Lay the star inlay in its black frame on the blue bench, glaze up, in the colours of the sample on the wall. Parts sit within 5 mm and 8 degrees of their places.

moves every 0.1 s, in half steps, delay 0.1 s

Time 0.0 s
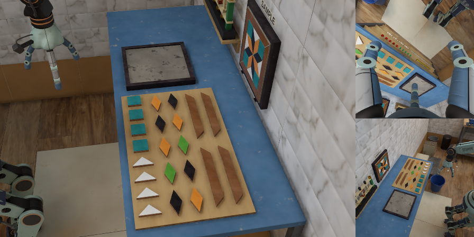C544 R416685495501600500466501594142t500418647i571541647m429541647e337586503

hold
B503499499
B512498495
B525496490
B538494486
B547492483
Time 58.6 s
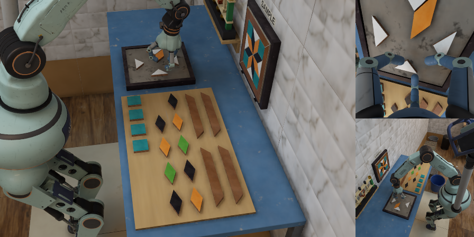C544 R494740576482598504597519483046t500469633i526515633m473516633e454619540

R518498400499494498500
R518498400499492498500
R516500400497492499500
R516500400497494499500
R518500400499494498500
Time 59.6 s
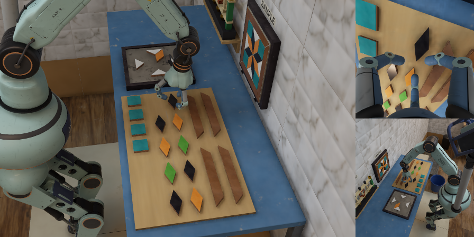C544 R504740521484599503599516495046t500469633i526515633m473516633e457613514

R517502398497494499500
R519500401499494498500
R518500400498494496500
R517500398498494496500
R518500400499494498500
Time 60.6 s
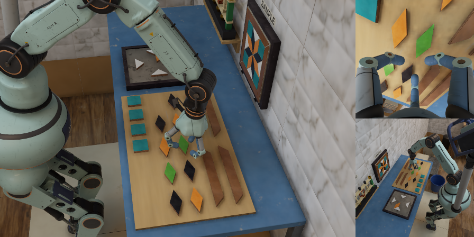C544 R514740465487599500599513507046t500469633i526515633m473516633e461621488

R519500397499494498500
R518502400499494498500
R517510407499494498500
R516518414498494496500
R512522429
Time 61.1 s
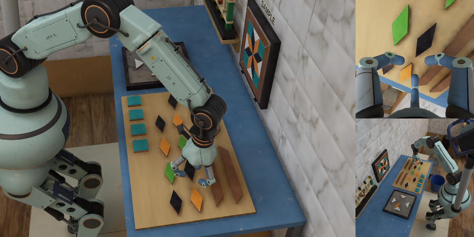C544 R518741438489599499599511513046t500469633i526515633m473516633e464630475

R510520445497496499500
R507514466
R503510481
R501506493499500498500
hold
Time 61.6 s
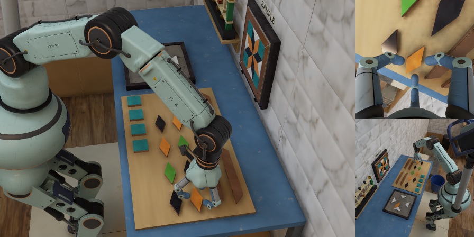C544 R521745425489599498598511516046t500469633i526515633m473516633e465638468

hold
hold
hold
R499512503
R499524503
R501520502
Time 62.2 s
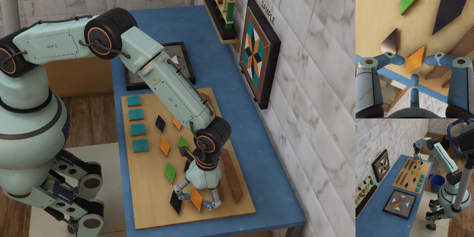C544 R521747425490599498598510516046t500469633i526515633m473516633e466639467

hold
hold
hold
Rt500511500i489494500m510494500
hold
Rt500512500i489494500m511494500
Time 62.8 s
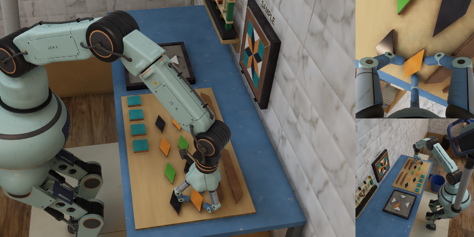C544 R521749425490599498598510516043t500470633i525515633m474515633e466640467

Rt500500499i499498498m501498498
Rt500502497i496496495m504496495
Rt500504495i494494493m506494493
Rt500505497
Ri496495496m504495497
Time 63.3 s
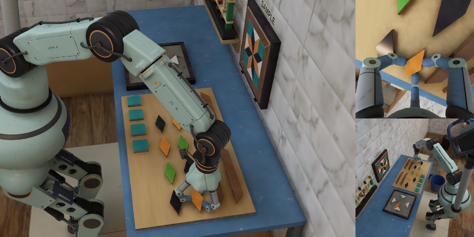C544 R521749425490599498598510516035t500473633i520513633m479514632e466640467

Ri497495498m503495498
hold
hold
R500492500
R499482503
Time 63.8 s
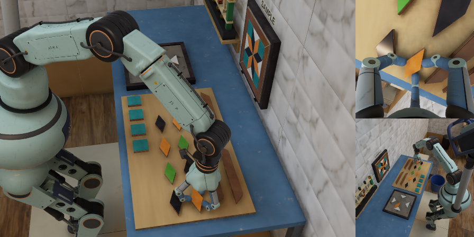C544 R521749425490599498598510516034t500473633i519513632m480513632e466640467

R496474520500506500500
R493470543500514500500t500506497i498495498m502495498
R491468568502524499500
R489470586503532501500
R485478599503536501500
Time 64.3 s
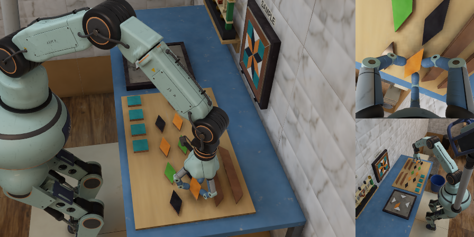C544 R520742434491600499599510506034t500473633i519512632m480513632e464632472

R483486604503536501500
R484492606503538501500i499495498m501494498
R484496606503538501500
R483500604504538500500
R484500604504538500500
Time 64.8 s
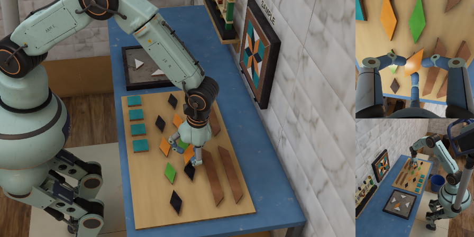C544 R515739462491600504595510471034t500472633i520512632m479513632e461620486

R484500604503538503500
R484498604503536503500
R484498606503536501500
R484500606503538501500
R485500603504538500500
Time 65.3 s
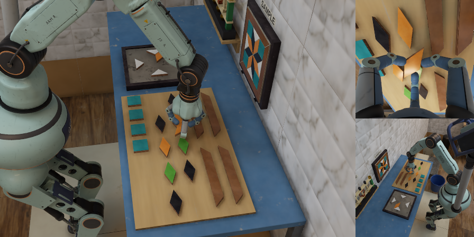C544 R511739491493599509579511440034t500472633i520512632m479512632e458614499

R485500603505538502500
R484498606503538503500t500507496i499495499m501495499
R483500607503538503500
R484500606503538501500
R483498604503538501500
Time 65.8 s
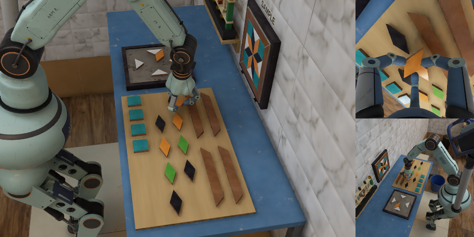C544 R507739520496599514553514417034t500472633i520512632m479512632e454611510

R483498604505538502500
R484500606505538502500
R484500606503538503500
R484500604503536503500
R484500606503538503500
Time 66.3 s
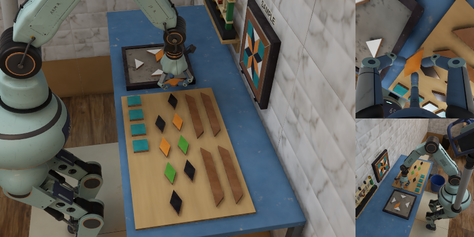C544 R503739549500598517521517404034t500472633i520511632m479512632e451610522

R485500603503538503500
R485502599505536502500
R486504590503532503500
R489510573503526501500
R491516557503520501500
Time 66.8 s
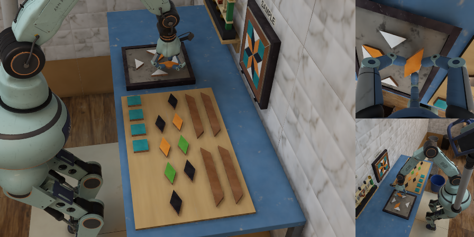C544 R499739576504598520488520403034t500472633i520511632m479512632e449612535

R495514537503514501500
R497510519
R499504507502502499500
hold
hold
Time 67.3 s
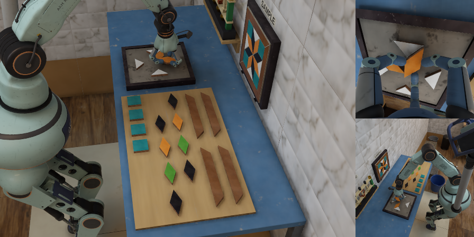C544 R498742586505598521477521405034t500472633i520511632m479512632e450615540

hold
hold
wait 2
R500504500493502503500
R497508499485502505500
R500514500
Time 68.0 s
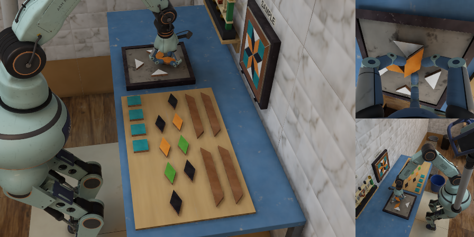C544 R498743585505598519476519405034t500472633i520511632m479512632e450615540

R500518500
R499512498
hold
R500500500
hold
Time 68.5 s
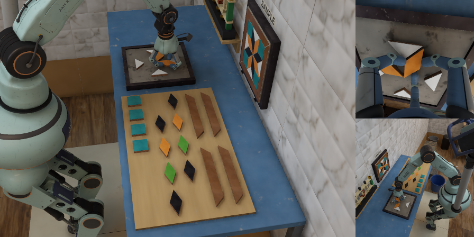C544 R498746585504599514476515404034t500472633i520511632m479512632e451618542

Rt500505497i499497499m501496499
Rt500502499i500499500m500499500
Rt500499500i501501500m499501500
Rt500496500i503502500m497502500
Rt500494500i505503500m495503500
Rt500496500i506503500
Rt500499500
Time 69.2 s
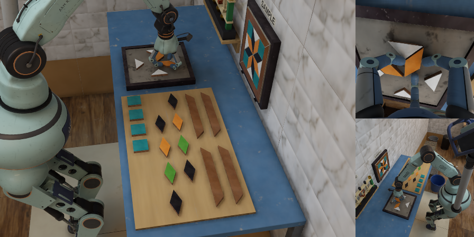C544 R498746585504599514476515404040t500469633i522513633m477514633e451618542

Rt500501500
Ri501501500
R500492500
R501482497
R502474484497494499500
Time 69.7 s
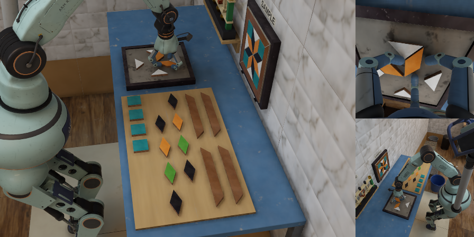C544 R498745585504599514476515404046t500468633i527515633m474515633e451617542

R503472463497488499500
R506482440498480496500
R509494423498474495500
R511500412496470495500
R511500407495468494500
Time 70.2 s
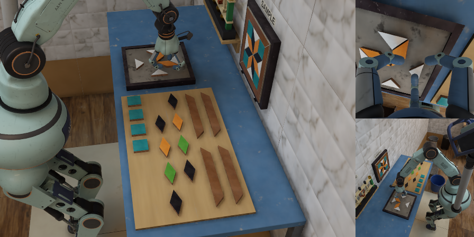C544 R499740573504599513490513401046t500468633i527515633m474515633e449612535

R511500407495468494500
R511500407493468494500
R511500407493470494500
R508500406493470494500
R508500406493468494500
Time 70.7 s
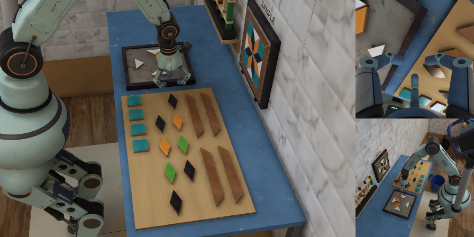C544 R502740548507599510520508402046t500468633i527516633m474515633e449608524

R511500407491468495500
R512500409491468495500
R509502408491470495500
R510510414492472497500
R510518421492474497500
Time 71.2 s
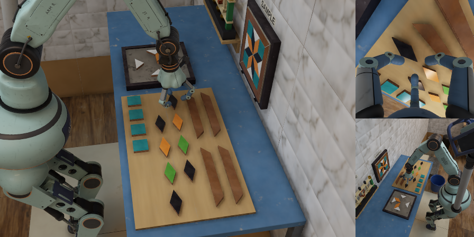C544 R504740522509599505547500412046t500468633i527516633m474515633e450607514

R508520435492478497500
R504518450494482496500
R503514468497488497500
R502510484497494499500
R501506493
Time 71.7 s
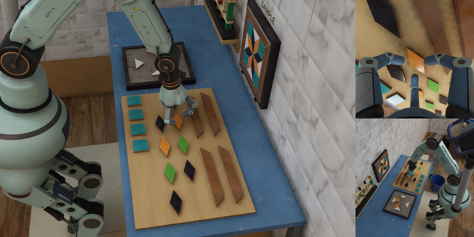C544 R506745506511599502563495423046t500468633i527516633m474515633e453609508

hold
R500500500
hold
hold
R500514500
R498526501
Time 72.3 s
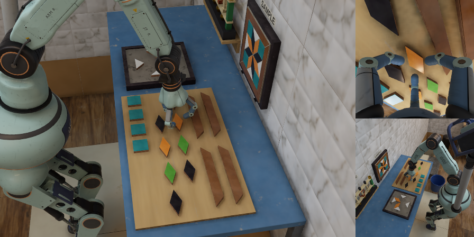C544 R506746505511599501564494423046t500468633i527516633m474515633e454610507

R500522500
hold
R500500500
hold
Rt500505500i495497500m505497500
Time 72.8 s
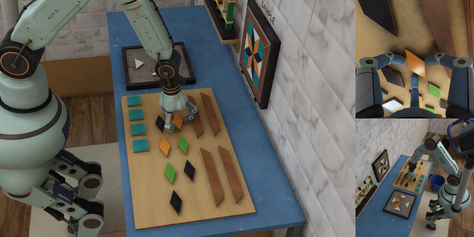C544 R506749505511599501564494423046t500468633i527516633m474515633e456612507

Rt500511500i490494500m510494500
Ri490494500m510494500
Rt500506500i495497500m505497500
Rt500501497i497498496m503500496
Rt500503495i493496494m506498494
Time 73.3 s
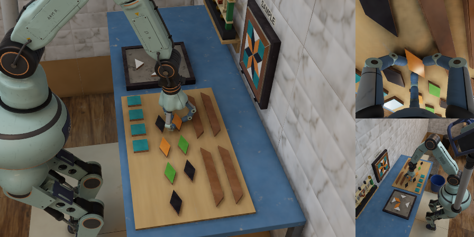C544 R506749506511599501564494423035t500475635i523513635m478511635e456612507

hold
Rt500504498m506499497
Rt500503499i494496497
Rt500502500i495497498m505501499
Rt500501500m504502499
R500500500m505502499
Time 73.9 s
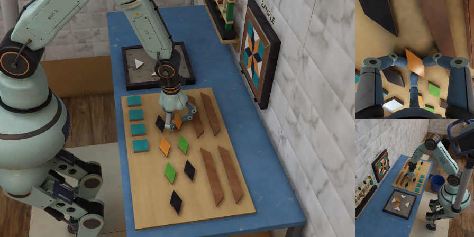C544 R506749506511599502564494423034t500475632i523513632m478510632e456612507

R500492500t500502499i494496497m505501498
R499482503t500501500m504502499
R493474519500504500500i494497497
R487470539499506498500
R481470564499508498500t500501499
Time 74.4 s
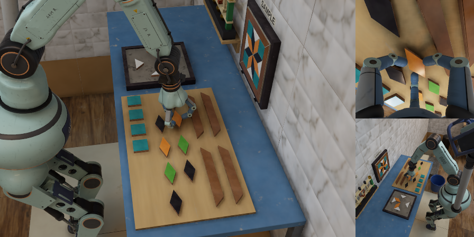C544 R505746507511599501563494422035t500475632i524513633m479512632e453610508

R475472580499512498500
R471478592500514496500
R469484595500514496500
R468492598501514497500
R469498597501514497500m503500499
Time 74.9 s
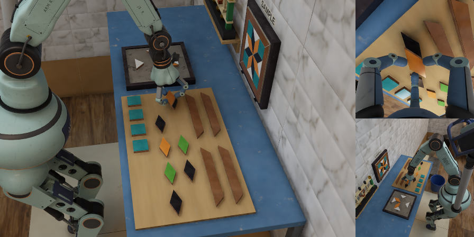C544 R499739529515599499554491416035t500475632i524513633m479512632e445604518

R469500597500514496500
R468500598500514496500
R466500599501514497500
R467502596503514497500i493497497
R471504590503514497500
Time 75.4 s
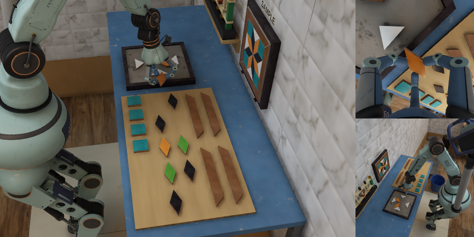C544 R490739555518598497543489410035t500475632i524513633m479512632e441604531

R474506582501514497500i493497496
R478510567501510497500
R482514552501508497500
R490514531t500501500i494497497
R495510518502502499500
